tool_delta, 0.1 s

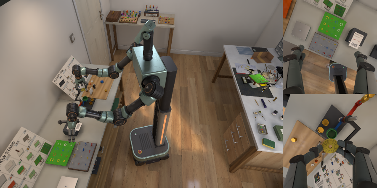R -559 1190 1111, -2 100 -1, -85 -2 -53, 36, tips 0 -27 145, 12 27 146, -12 26 146. L -483 1060 589, -29 96 -7, -24 0 97, 126, tips 0 75 145, 12 -74 147, -12 -74 147. Base. Camera 1384, 0 75 66, 100 0 0

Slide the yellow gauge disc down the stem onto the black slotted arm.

R541538490500500488485t500511497i500491498m500493498 L500500500 B500500500
